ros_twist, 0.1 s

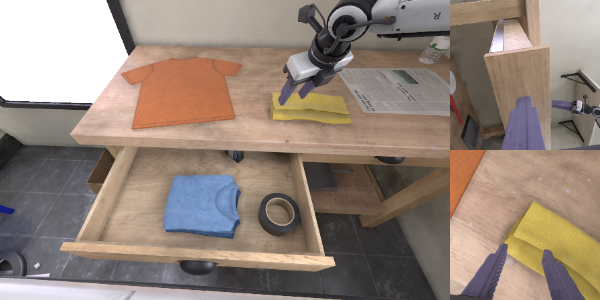R 616 -167 251, 41 5 -91, 37 -92 12, 55. L 135 334 43, 92 -38 8, -8 3 100, 0. Base. Head 3 52. Camera 145 4 588, 62 3 -79, 5 -100 0

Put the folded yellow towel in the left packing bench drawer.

right_twist: {linear: {x: 0.072, y: 0.025, z: -0.020}, angular: {x: 0.01, y: -0.10, z: -0.35}}
right_gripper: {position: 0.055}
left_twist: {linear: {x: 0.000, y: 0.000, z: 0.000}, angular: {x: 0.00, y: 0.00, z: 0.00}}
left_gripper: {position: 0.000}
cmd_vel: {linear: {x: 0.000, y: 0.000}, angular: {z: 0.00}}
head: {pan: 0.00, tilt: 0.00}
